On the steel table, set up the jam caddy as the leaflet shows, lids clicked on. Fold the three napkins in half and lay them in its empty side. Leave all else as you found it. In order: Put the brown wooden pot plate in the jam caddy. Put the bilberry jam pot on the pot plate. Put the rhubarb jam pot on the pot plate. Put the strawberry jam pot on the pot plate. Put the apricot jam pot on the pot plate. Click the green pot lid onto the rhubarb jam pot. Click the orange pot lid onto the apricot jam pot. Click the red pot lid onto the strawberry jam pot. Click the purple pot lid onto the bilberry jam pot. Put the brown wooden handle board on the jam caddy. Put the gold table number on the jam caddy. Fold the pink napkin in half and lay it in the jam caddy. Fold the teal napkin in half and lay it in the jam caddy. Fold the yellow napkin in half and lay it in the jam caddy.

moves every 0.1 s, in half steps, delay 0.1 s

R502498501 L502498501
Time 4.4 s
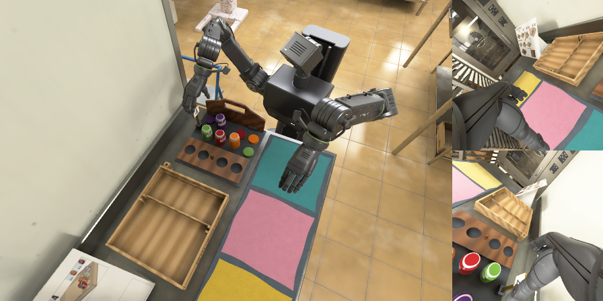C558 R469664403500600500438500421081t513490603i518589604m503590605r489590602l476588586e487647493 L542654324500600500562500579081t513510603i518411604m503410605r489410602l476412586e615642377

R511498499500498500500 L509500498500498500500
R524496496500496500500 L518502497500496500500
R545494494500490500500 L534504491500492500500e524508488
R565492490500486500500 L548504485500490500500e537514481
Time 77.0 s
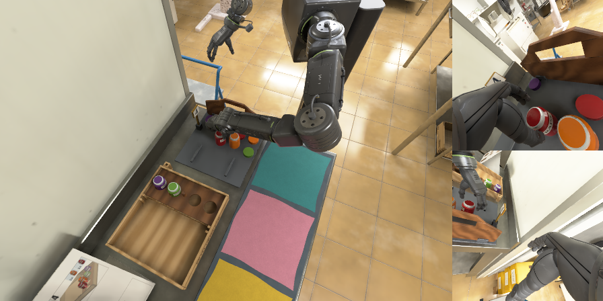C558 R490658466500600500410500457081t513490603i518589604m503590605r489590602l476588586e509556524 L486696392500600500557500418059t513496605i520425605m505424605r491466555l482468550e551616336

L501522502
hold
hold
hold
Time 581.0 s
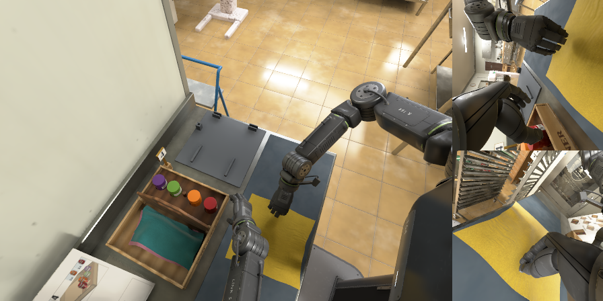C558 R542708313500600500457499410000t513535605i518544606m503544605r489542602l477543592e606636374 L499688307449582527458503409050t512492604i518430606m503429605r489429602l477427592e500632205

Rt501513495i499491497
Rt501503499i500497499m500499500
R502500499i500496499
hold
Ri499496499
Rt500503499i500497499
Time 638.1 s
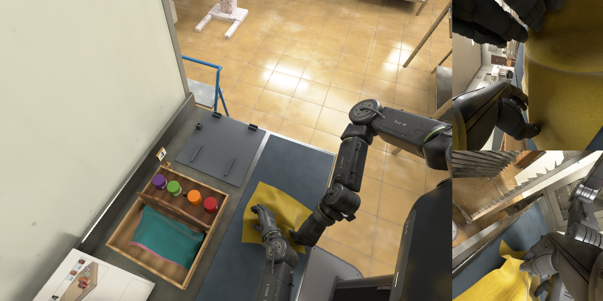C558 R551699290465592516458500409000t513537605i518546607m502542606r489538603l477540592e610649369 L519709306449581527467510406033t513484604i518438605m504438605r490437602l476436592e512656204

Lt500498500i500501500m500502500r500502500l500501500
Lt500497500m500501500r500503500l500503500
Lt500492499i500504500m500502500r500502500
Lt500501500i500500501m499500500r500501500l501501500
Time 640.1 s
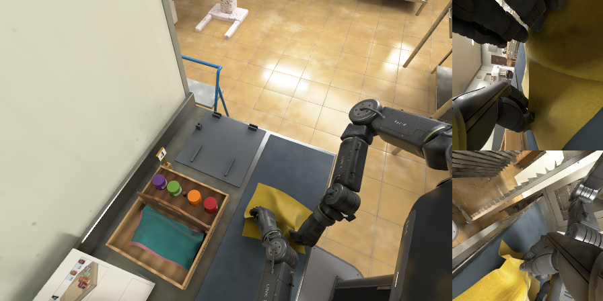C558 R551699290465592516458500409000t513537605i518546607m502542606r489538603l477540592e610649369 L519709306449581527467510406000t514463601i517452604m503450604r490453602l476451592e512656204

Lt501492497i500507498m500502500r500501500
Lr500501500l500501500
Lt501491497i500508498
Li499508497m500503499r500501500l500501500
Lr500502500l500501500
Lt501490496i499509497l500502500
Lm500503499
hold
R501494498499502502500 L500492500
R500488500 L498482501499500502500t501489495i499510496m500503499r500501500
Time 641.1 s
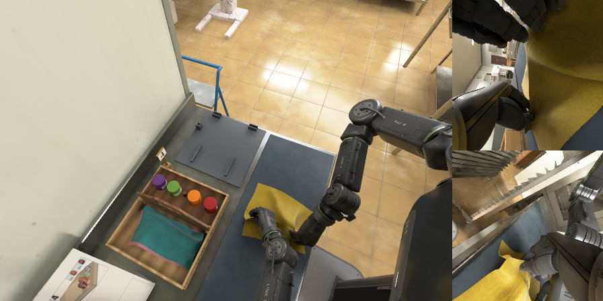C558 R551699290465592516458500409000t513537605i518546607m502542606r489538603l477540592e610649369 L519709306449581527467510406000t514463602i518452605m503452604r490456602l476454592e512656204

R500480500498504501500 L495470503501502504500
R498476501498506501500 L493460502500504508500e482474505
R498472501498508501500 L491454504500504508500e477470506
R495468503498508501500 L489448503500504508500
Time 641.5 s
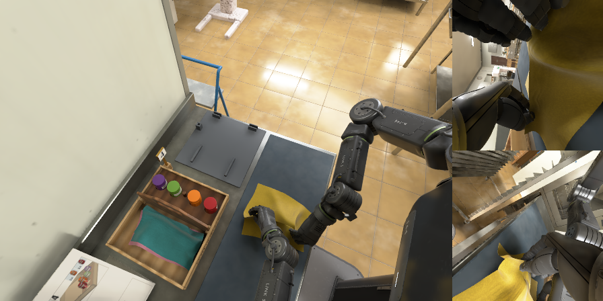C558 R551696290464592516455498411000t513537605i518546607m502542606r489538603l477540592e610648370 L518704307447580528465509407000t513463602i517452605m503452604r490457602l476455592e510652204

R493462502498506501500 L486446504500504508500m501503499
R489458503 L484446504502504509500
R485456502499502502500 L482448503502502507500
R483454501 L479448500
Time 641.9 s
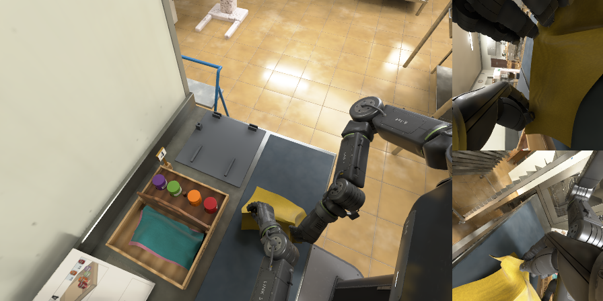C558 R549690291464592516452497412000t513537605i518546607m502542606r489538603l477540592e608646371 L516695308444577529463508407000t513463602i517452605m504452604r490457602l476455592e506647205

R481452501 L477448500501500504500
R481450501 L475448499501500504500
R479450502501500502500 L477450502503500505500
R480452503 L477450502
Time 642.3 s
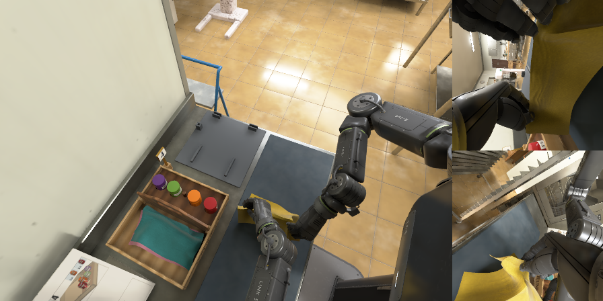C558 R546682291464592516452497412000t513537605i518546607m502542606r489538603l477540592e604642371 L511686308442576530463507408000t513463602i517452605m504452604r490457602l476455592e504642204

R481452501 L477450500
R482450499 L477448500501500502500
R482448499 L480446498
R482448499e470462502 L480446498e486458498
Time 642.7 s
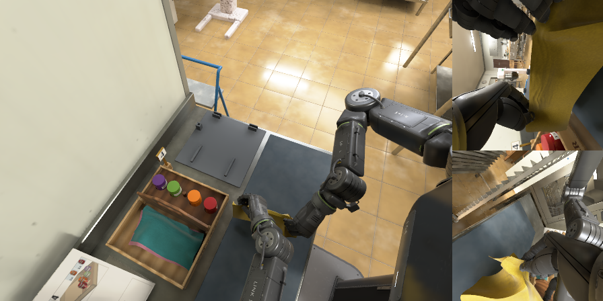C558 R542673291463591517452497412000t513537605i518546607m502542606r489538603l477540592e599637372 L507677308441574530462508408000t513463602i517452605m504452604r490457602l476455592e501636203

R482446499501502502500 L480446496e487456496
R482446497 L480446496e488458497
R484446497 L482446497e489460495
R484446497 L482446497
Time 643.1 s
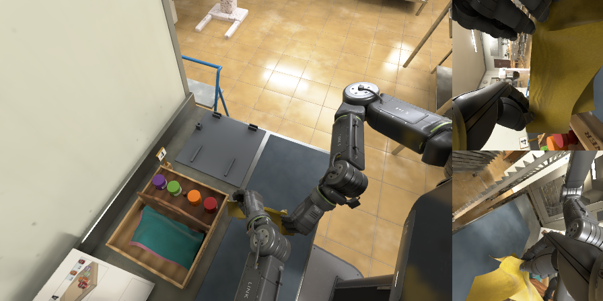C558 R539666291463591517452497412000t513537605i518546607m502542606r489538603l477540592e596632372 L504669308440574531462508408000t513463602i517452605m504452604r490457602l476455592e500631202

R484446497 L482446497
R484448497 L482448497
R486452498501500502500 L484452497
R488460497 L486460498
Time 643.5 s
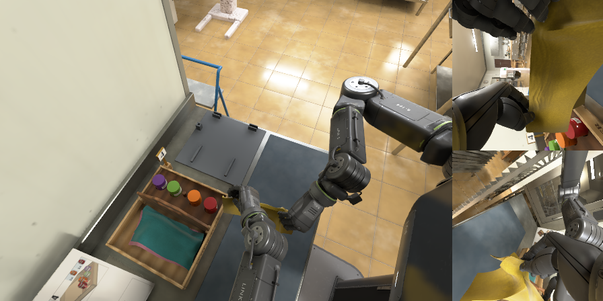C558 R535656291463591518451497413000t513537605i518546607m502542606r489538603l477540592e591625372 L500659307440574531462508408000t513463602i517452605m504452604r490457602l476455592e498623201

R492468498 L490468499
R494478498 L492478500
R498486499 L496486499
hold
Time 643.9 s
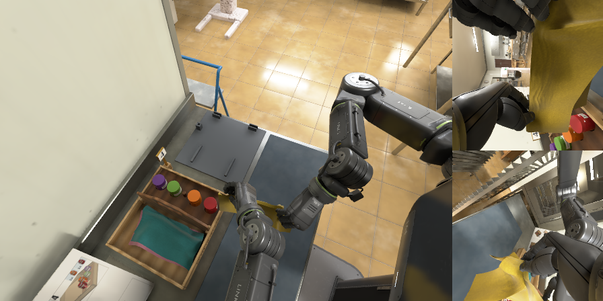C558 R533651291462591518452497413000t513537605i518546607m502542606r489538603l477540592e589623371 L498654307440574531462508408000t513463602i517452605m504452604r490457602l476455592e498620200

hold
hold
hold
hold
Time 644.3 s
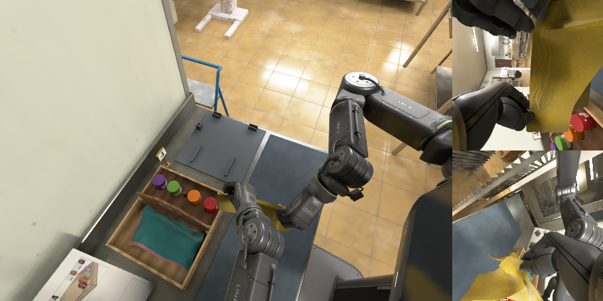C558 R533650291462591518452497413000t513537605i518546607m502542606r489538603l477540592e589623371 L498654307440574531462508408000t513463602i517452605m504452604r490457602l476455592e498620200

hold
hold
hold
hold
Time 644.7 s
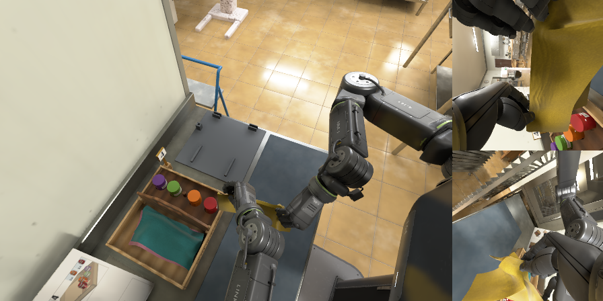C558 R533650291462591518452497413000t513537605i518546607m502542606r489538603l477540592e589623371 L498654307440574531462508408000t513463602i517452605m504452604r490457602l476455592e498620200

hold
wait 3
R502498499 L500498500
R502496499 L500496500
R501494498 L498492501
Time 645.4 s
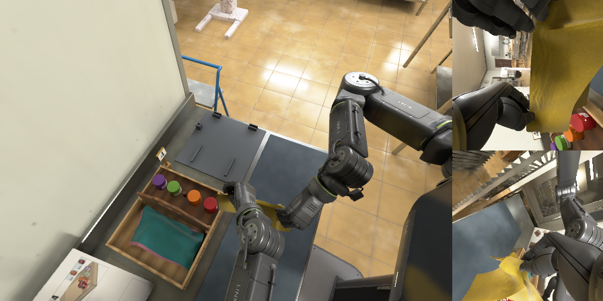C558 R533650291462591518452497413000t513537605i518546607m502542606r489538603l477540592e589623371 L498654307440574531462508408000t513463602i517452605m504452604r490457602l476455592e498620200

R501492498 L498490501
R501492498 L496488501
R501490498 L496488501
R501490496 L494488500
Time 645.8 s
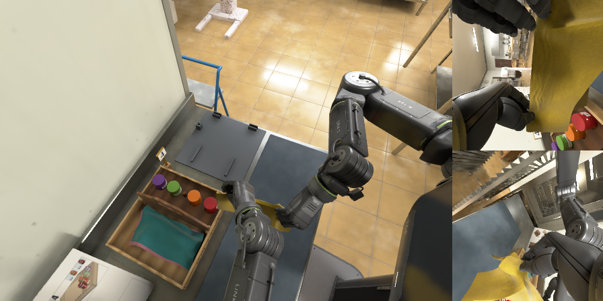C558 R533649291462591518452497413000t513537605i518546607m502542606r489538603l477540592e588622371 L497652307440574531462508408000t513463602i517452605m504452605r490457602l476455592e497619200

R501490496 L494488500
R503490497 L494490500
R502492499 L496492499
R502494499 L498492499
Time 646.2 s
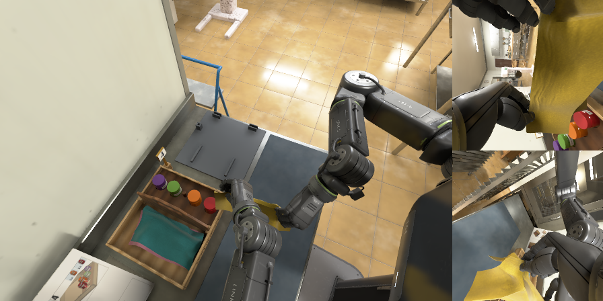C558 R533648291462591518452497413000t512537605i517546607m502543607r489538603l477540592e587621371 L496651308440574531462508408000t514463602i517452605m504452605r490457602l476455592e497618200

R502494499m502491496
L499496502
hold
hold
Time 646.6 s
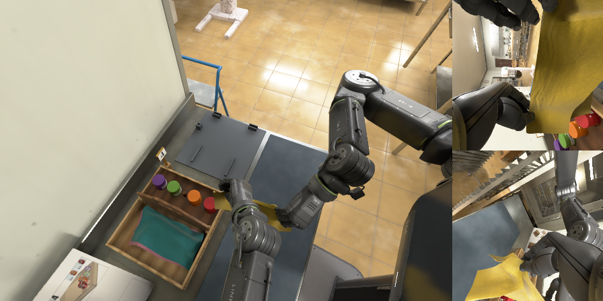C558 R532647291462591518452497413000t513536605i517546607m503544608r489538603l477540592e587621371 L495650308440574530463508408000t514463602i517452605m504452605r490457602l476455592e497617200

hold
hold
hold
hold
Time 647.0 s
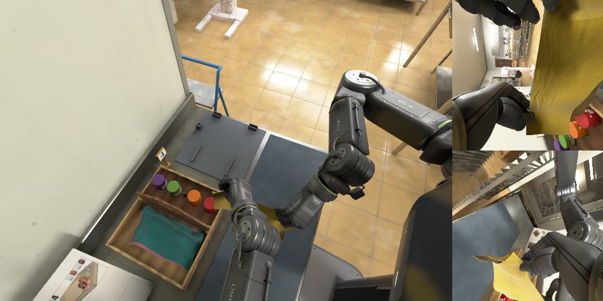C558 R532647291462591518452497413000t513536605i517546607m504544608r489538603l477540592e587621371 L495650308440574531462508408000t514463602i517452605m504452605r490457602l476455592e497617200

hold
hold
hold
hold
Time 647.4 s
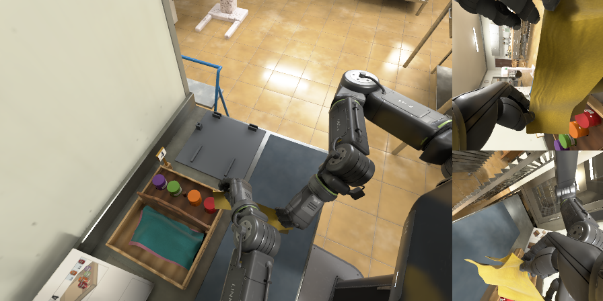C558 R532647291462591518452497413000t513536605i517546607m504544608r489538603l477540592e587621371 L495650308440574531462508408000t514463602i517452605m504452605r490457602l476455592e497617200

hold
hold
hold
hold
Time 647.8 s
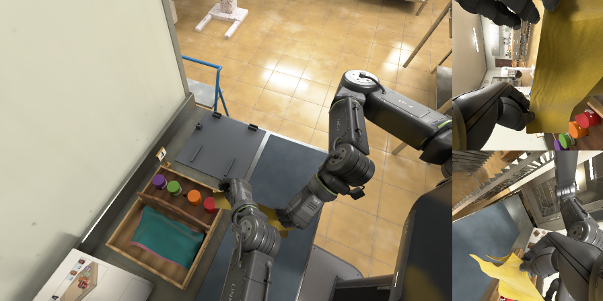C558 R532647291462591518452497413000t513536605i517546607m504544608r489538603l477540592e587621371 L495650308440574531462508408000t514463602i517452605m504452605r490457602l476455592e497617200

hold
hold
hold
hold
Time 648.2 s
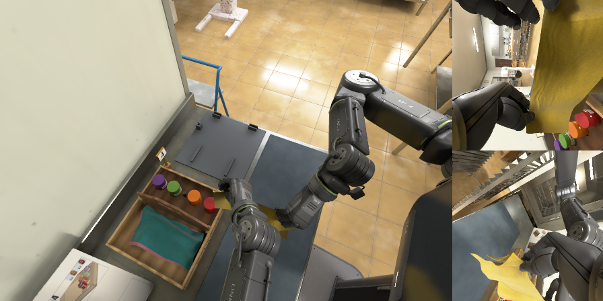C558 R532647291462591518452497413000t513536605i517546607m504544608r489538603l477540592e587621371 L495650308440574531462508408000t514463602i517452605m504452605r490457602l476455592e497617200

hold
hold
hold
hold
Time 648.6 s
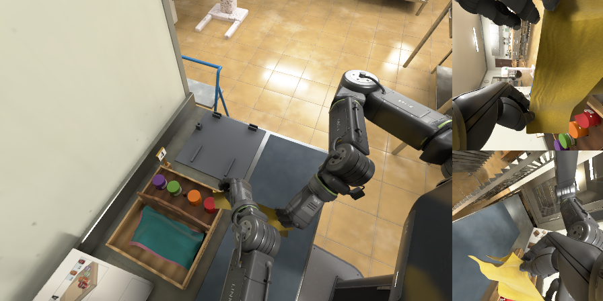C558 R532647291462591518452497413000t513536605i517546607m504544608r489538603l477540592e587621371 L495650308440574531462508408000t514463602i517452605m504452605r490457602l476455592e497617200

hold
hold
hold
hold
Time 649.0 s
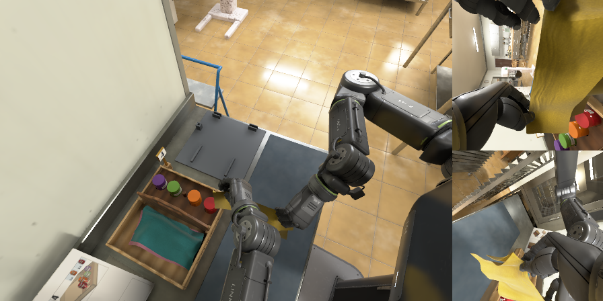C558 R532647291462591518452497413000t513536605i517546607m504544608r489538603l477540592e587621371 L495650308440574531462508408000t514463602i517452605m504452605r490457602l476455592e497617200

R502498499 L500498500
R497494497 L494492498
R487486496 L484486497
R474478497498500501500 L471478498
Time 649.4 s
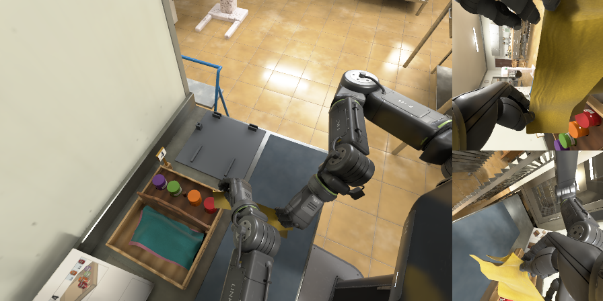C558 R532647290462591518452497413000t513536605i517546607m504544608r489538603l477540592e586620371 L495649308440574531462508408000t514463602i517452605m504452605r490457602l476455592e497617200

R466472496 L463472498
R457468496 L455466497
R453464497498500501500 L451462496
R451462496 L449458498
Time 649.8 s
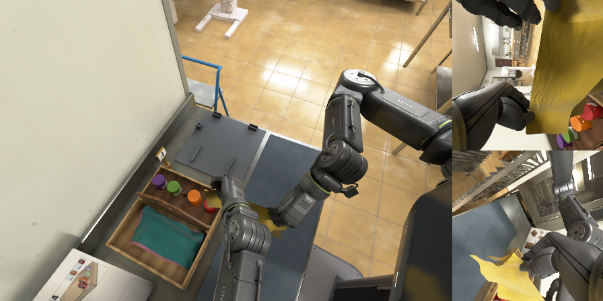C558 R525642290461591517452496413000t513536605i517546607m504544608r489538603l477540592e583617369 L488645307441574531462508408000t514463602i517452605m504452605r490457602l476455592e497613199

R451462496498500501500 L447458497
R451462496 L447458497
R449460496497500503500 L447458495
R449462496 L445460495
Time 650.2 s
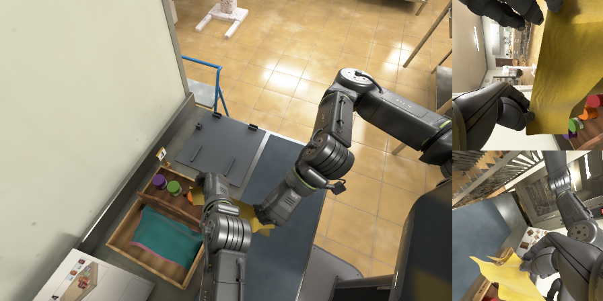C558 R517637290461591516452495413000t513536605i517546607m504544608r489538603l477540592e579615367 L480639307441574531462508408000t514463602i517452605m504452605r490457602l476455592e497610198

R448464493497500503500 L445460495
R448466493 L445464495e500478506
R446470491498500501500e473482478 L444466492
R445472488495500503500 L443470490
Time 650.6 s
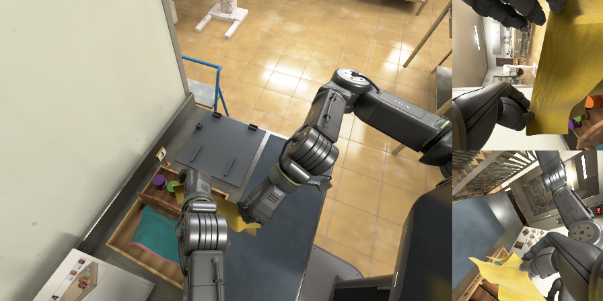C558 R507631289460591515452493413000t513536605i517546607m504544608r489538603l477540592e573612362 L470632306441574531462508408000t514463602i517452605m504452605r490457602l476455592e497605199

R443472488495500503500 L441472487
R442478485495500503500 L442476485
R442480483493500502500 L440478485
R442484483493500504500 L440482483
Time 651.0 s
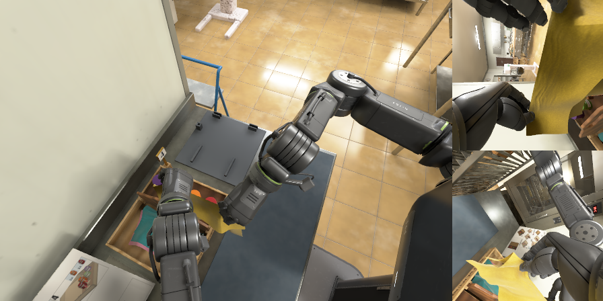C558 R496626286460591512452490413000t513536605i517546607m504544608r489538603l477540592e568609356 L460627304441574531462508408000t514463602i517452605m504452605r490457602l476455592e497604199

R441486481493500504500 L441486481
R441488481493500504500 L441488481498498501500
R442488479493500502500 L439488480
R443488480493500502500 L441488481
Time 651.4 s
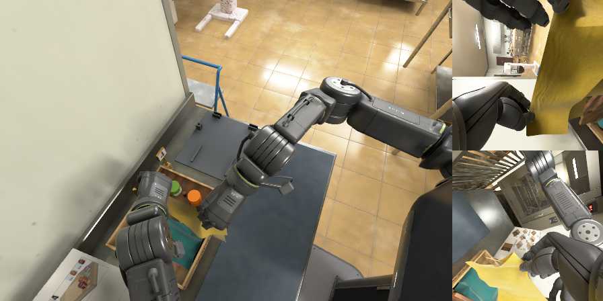C558 R486624283459591508453486413000t513536605i517546607m504544607r489538603l477540592e563609350 L449625300440575530463507408000t514463602i517452605m504452605r490457602l476455592e497604201

R443490481493502504500 L441490481500500500500
R443490481493502504500 L443488481500500500500
R442490479493500504500 L441488481
R442490479493500502500 L441488481
